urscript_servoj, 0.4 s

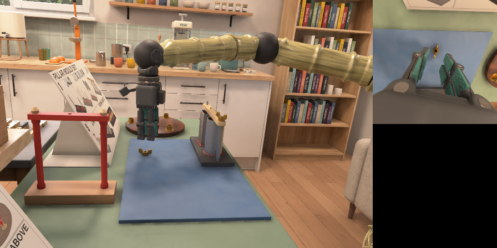R joints 100 15 77 65 103 86 -133, 920 7 88, -2 -1 -100, 2 -100 1, 36. Torso joints 530. Camera 692 850 378, 13 -95 -28, -99 -15 7
servoj([1.7366, 0.2641, 1.3514, 1.1269, 1.7988, 1.4995, -2.3236])
rq_move(173)
set_torso([0.530])

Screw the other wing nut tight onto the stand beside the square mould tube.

servoj([1.7081, 0.2594, 1.3425, 1.1130, 1.7773, 1.4638, -2.3718])
